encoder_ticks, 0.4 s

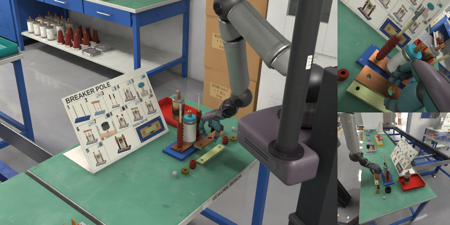R joints -15 63 -15 119 -32 -44 18, 463 61 885, 0 0 -100, 90 43 0, 30, tips 15 24 124, 25 69 125, 7 69 125, -10 41 57, -21 41 52. Torso joints 857. Camera -733 795 1756, 80 -37 -48, -42 -91 1
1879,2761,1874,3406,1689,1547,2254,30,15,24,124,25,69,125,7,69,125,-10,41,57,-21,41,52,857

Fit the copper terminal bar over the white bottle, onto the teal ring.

1925,2501,1934,3433,1499,1764,2404,16,18,51,115,22,53,120,5,56,120,-10,43,56,-21,42,51,857
